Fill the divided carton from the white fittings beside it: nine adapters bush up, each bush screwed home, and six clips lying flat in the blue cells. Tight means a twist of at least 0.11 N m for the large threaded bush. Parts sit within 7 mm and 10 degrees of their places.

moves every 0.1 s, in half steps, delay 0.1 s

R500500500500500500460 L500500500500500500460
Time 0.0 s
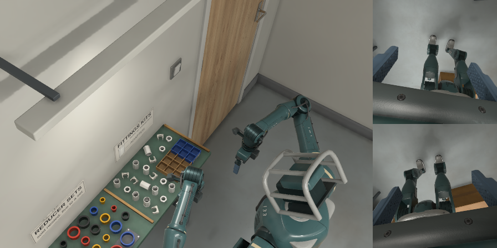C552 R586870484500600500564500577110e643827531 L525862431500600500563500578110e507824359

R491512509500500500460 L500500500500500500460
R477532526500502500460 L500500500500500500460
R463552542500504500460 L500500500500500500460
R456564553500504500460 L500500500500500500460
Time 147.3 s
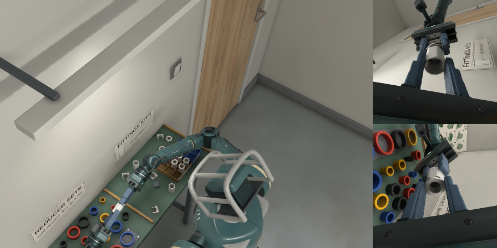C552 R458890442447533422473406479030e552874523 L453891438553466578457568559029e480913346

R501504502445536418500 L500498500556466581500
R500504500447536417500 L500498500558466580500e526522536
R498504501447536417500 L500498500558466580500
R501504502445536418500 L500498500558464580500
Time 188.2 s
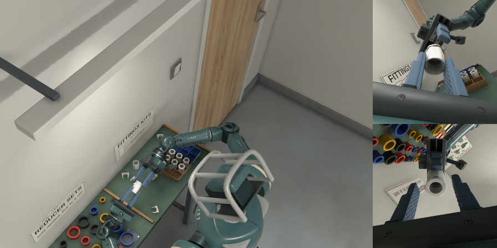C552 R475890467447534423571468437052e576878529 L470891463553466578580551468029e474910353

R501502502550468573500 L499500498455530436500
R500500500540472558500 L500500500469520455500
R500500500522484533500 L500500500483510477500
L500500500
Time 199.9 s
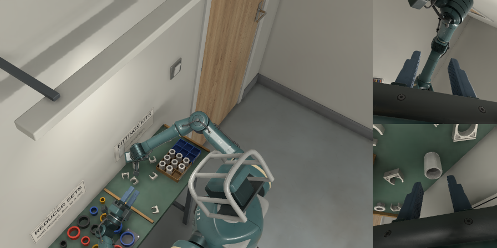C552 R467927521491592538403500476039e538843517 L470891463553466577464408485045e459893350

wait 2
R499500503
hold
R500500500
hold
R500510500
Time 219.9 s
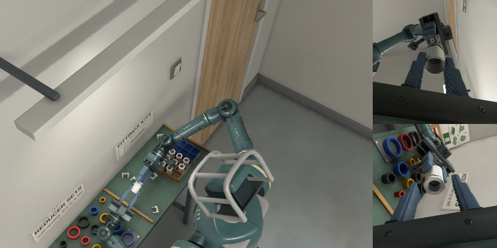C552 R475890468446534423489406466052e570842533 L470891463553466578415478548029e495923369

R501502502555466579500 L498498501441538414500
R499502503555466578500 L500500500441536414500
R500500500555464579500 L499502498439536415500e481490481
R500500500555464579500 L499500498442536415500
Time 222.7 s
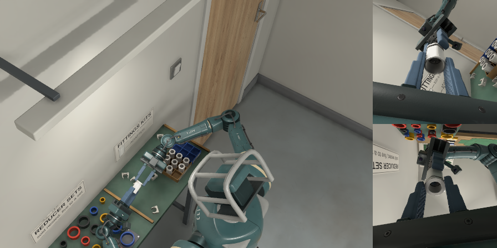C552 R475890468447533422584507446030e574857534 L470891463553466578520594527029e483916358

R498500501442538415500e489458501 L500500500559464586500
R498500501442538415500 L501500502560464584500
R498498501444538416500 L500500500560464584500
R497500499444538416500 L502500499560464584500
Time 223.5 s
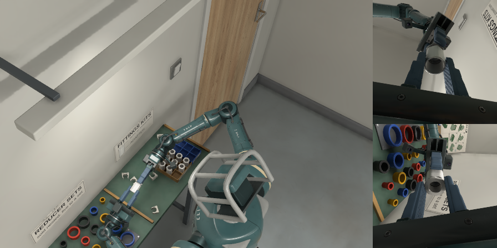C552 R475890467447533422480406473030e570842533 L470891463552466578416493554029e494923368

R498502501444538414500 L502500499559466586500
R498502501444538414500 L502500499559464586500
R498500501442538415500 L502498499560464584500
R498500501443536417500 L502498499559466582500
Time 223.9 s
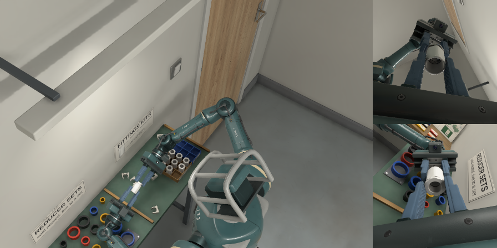C552 R475890467447534423426438524030e566834531 L470892463553466578434426513029e498924373

R498502501449532425500e493488495 L502498499553470574500e515500524
R498502501459526440500 L502498499542476559500
R500502500477516465500e500500500 L502498499525486534500
hold
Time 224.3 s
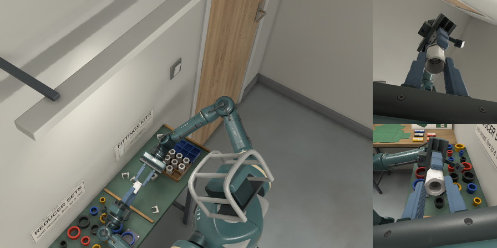C552 R475890467447534423416485552030e565832530 L470892463553466578472407478029e501924376

hold
hold
R501502502501500502512
hold
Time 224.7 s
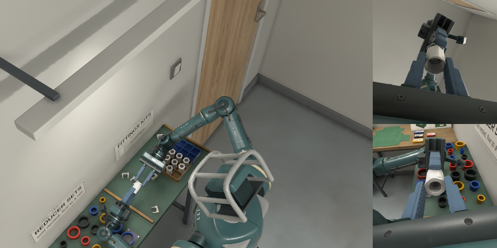C552 R475890468447534423416487552034e565832530 L470892463553466578473406477029e501924376

hold
hold
R499500498506496508510 L500500500491506487490
R499500498517490523500 L500500500474516464500
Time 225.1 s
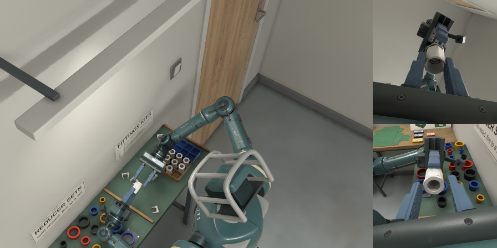C552 R475890467447534423416483551051e565833530 L470891463553466577469407480029e501924376

R500500500531480545500 L500500500458526443500
R502500499547470568500 L500498500450532427500
R501502502556466581500 L500500500443534417500
R501500502557464583500 L500500500442536415500e486496482
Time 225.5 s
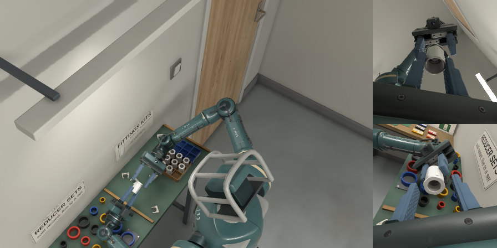C552 R475890467446534423428434521052e568839532 L470891463553466578427436522029e497923372

R500500500557462583500 L500500500442536415500
R500500500557464583500 L498500501440536416500
R500502500558464585500 L500498500439538415500
R500500500558464585500e511530503 L500498500441536414500e486496487
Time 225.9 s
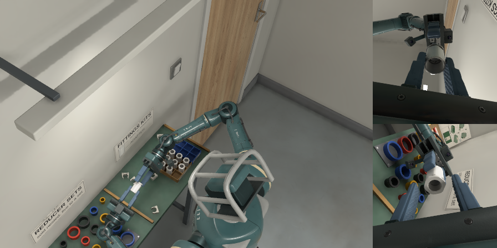C552 R475890467446534423484406470052e571847534 L470891463554467578420508559029e493922367

R500500500557464583500 L500500500442536415500e481494481
R502500499558462585500 L500502500442538415500
R501500502558462585500 L497502499440536416500
R501500502557464583500 L500500500440536416500
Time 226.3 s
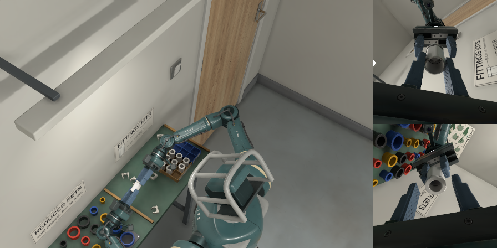C552 R475890468446534423550438439052e573854534 L470891463554466578464574557029e488920363

R500502500557464583500 L502498499439536415500
R499502498557464583500e505532497 L500500500441536414500
R500500500558464585500 L500500500442538415500
R500500500558462585500 L500502500440538416500
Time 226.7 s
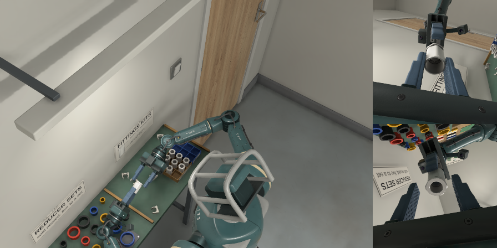C552 R475890467446533423584511446052e575861534 L470891463554466577533593518029e482916358

R500500500557462583500 L500502500440536416500
R500500500558462585500e503524496 L499500498441536414500
R500500500552468572500 L500500500445534422500
R502500499538476555500 L500500500454530434500
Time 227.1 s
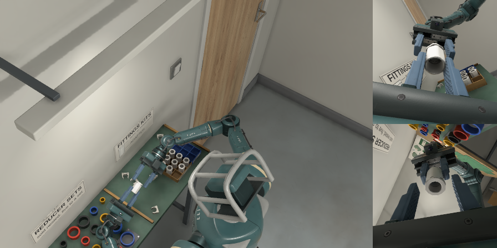C552 R475890468447534423566573486052e576867533 L470891463554466577579553468029e475911354

R501500497522486533500 L500500500467520454500
R499500498509494513500 L500500500484510479500
hold
R500500500500500500500
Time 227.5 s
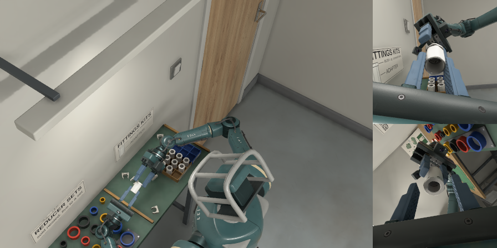C552 R475890467447534422555584499052e576869532 L470891463554466577584529454029e473909353

R500500500500500500467
hold
hold
hold
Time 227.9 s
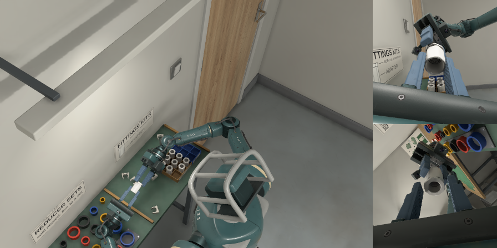C552 R474890467447534422555584499031e576869532 L470891463554466577584530454029e473909353

hold
hold
R500502500493504490500 L500500500507494510500
R500502500481512472500 L500500500521486527500e517514507
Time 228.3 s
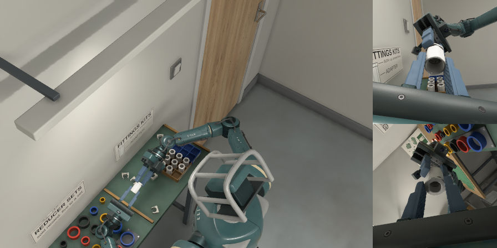C552 R475890467447533422557582496030e576869532 L470892463554467577583533456029e473909353

R500500500465522451500 L500498500535478549500
R500500500453532432500 L500498500547470568500
R500500500447536422500 L500500500555466578500
R500500500445536418500e494464506 L500500500559464582500
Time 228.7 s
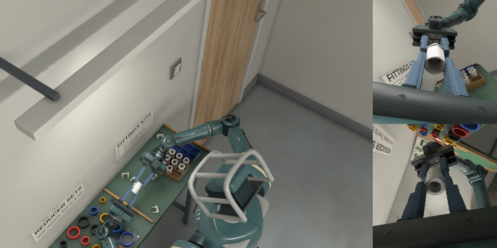C552 R475890467446533422582541460030e575865533 L470891463554467577562578490029e479914356

R498500501443536417500 L500500500559464582500
R498500501443536417500 L500500500556464581500
R498500501444536419500e493460504 L500500500556466581500
R498500501445536418500 L502500499557466583500
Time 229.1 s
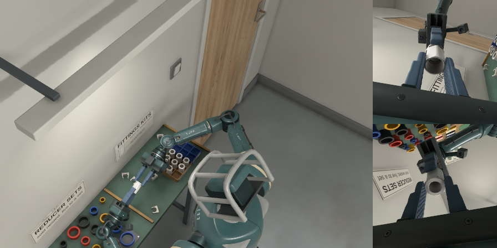C552 R475890467446533422570466437030e574857534 L470891463553466578502592538029e485918360

R498500501445536418500 L502500499557466583500
R498500501445536418500 L502498499557466583500
R498500501444538416500 L503498501557466583500e530512527
R498500501444538416500 L502498499559464582500
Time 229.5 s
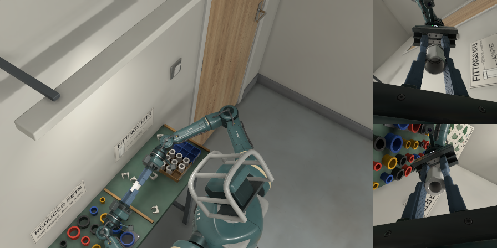C552 R474890467447533422515414452030e572850534 L470891463553467578441551562029e490921365

R498500501444538416500 L502498499559464582500
R498502501442538415500 L502498499560464584500
R498502501443536417500 L502498499558466585500
R498502501443536417500 L502498499560466584500
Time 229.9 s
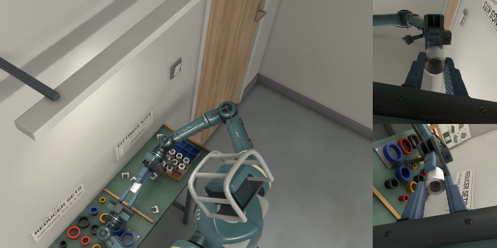C552 R474890467447534422451413496030e569843533 L470892463553467578415479548029e495923369

R498502501448534423500e484460491 L502496499555470575500
R498502501457528437500 L502496499544474563500
R498500501468522452500 L502496499535480549500
R498502501477516465500 L502498499528486535500
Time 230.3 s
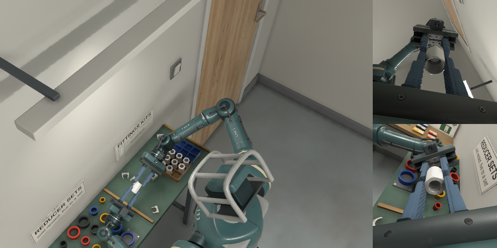C552 R474890467447534423420450533030e567836531 L470891463553466578431430517029e498923373

R499500498482510475500 L501500502520490525500
R501500497486508482500 L500500500512492519500
R501500497490506485500 L500498500510494515500
R501500497492504489500 L500500500508496511500
